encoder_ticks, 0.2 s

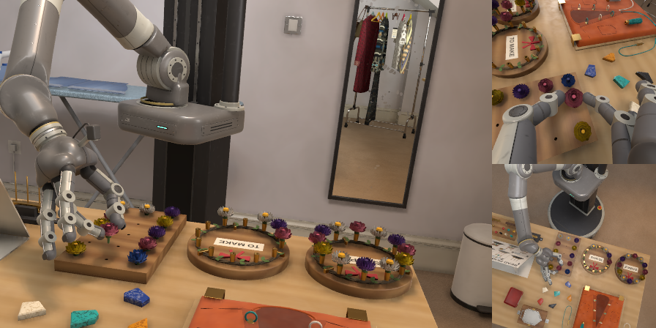R joints 13 47 33 102 27 43 -37, 586 313 89, -5 71 -71, 100 8 2, 29, tips 0 -27 176, 30 109 169, 0 25 178, -30 108 169. Torso joints 707. Camera 1175 916 453, -84 -47 -28, -50 86 8
2193,2577,2420,3209,2350,2537,1626,29,0,-27,176,30,109,169,0,25,178,-30,108,169,707

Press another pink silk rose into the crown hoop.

2200,2517,2444,3263,2374,2531,1641,14,0,-17,173,30,101,174,0,8,172,-30,101,174,706
